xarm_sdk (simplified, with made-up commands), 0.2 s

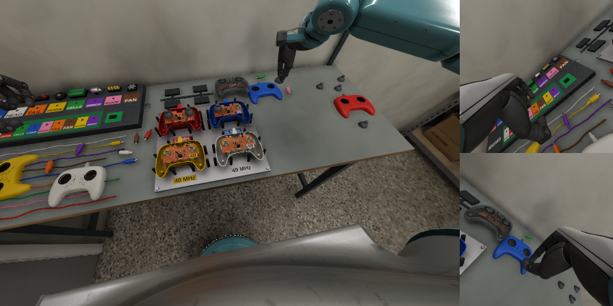R 609 -253 116, 1 -1 -100, 99 -11 1, 1, tips 15 35 124, 16 56 125, 7 44 66. L 528 390 141, 0 0 -100, -100 -1 0, 28, tips 16 -17 107, 16 -77 108, 6 -43 74. Base. Camera 199 -13 401, 50 -10 -86, -19 -98 0
right.set_servo_cartesian([608.8, -253.4, 115.8, 179.6, 0.3, 83.5])
right.set_gripper_position(5)
right.move_thumb(14.9, 34.5, 124.2)
right.move_index(16.2, 56.5, 125.2)
right.move_middle(6.8, 43.7, 66.3)
left.set_servo_cartesian([528.1, 390.2, 141.4, 179.9, 0.2, -89.7])
left.set_gripper_position(252)
left.move_thumb(16.2, -16.8, 106.6)
left.move_index(15.9, -77.1, 108.0)
left.move_middle(6.2, -43.4, 73.9)
base.move(0.0, 0.0, 0.0)

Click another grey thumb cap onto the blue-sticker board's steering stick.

right.set_servo_cartesian([593.2, -201.5, 117.8, 180.1, 0.2, 86.1])
right.set_gripper_position(0)
right.move_thumb(16.9, 39.5, 123.2)
right.move_index(16.6, 52.3, 124.3)
right.move_middle(6.7, 43.7, 66.1)
left.set_servo_cartesian([527.7, 390.3, 141.7, 180.0, 0.2, -89.7])
left.set_gripper_position(251)
left.move_thumb(15.8, -16.5, 106.3)
left.move_index(15.6, -76.9, 107.9)
left.move_middle(6.2, -43.4, 74.0)
